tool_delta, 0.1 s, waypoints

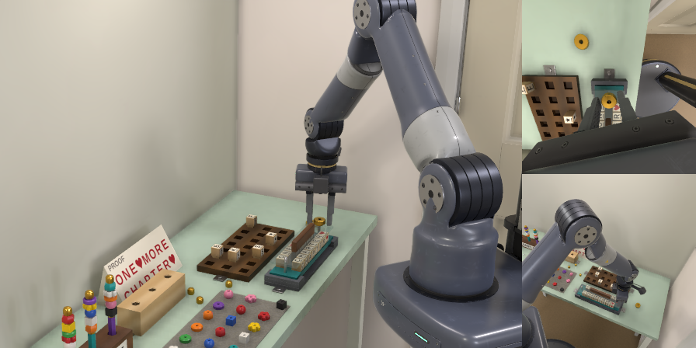R 145 768 1781, 0 100 0, 99 0 -11, 32. Base. Camera 836, 1 35 94, 100 -2 0

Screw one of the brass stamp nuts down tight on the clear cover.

R500500500500500466468 B500499501
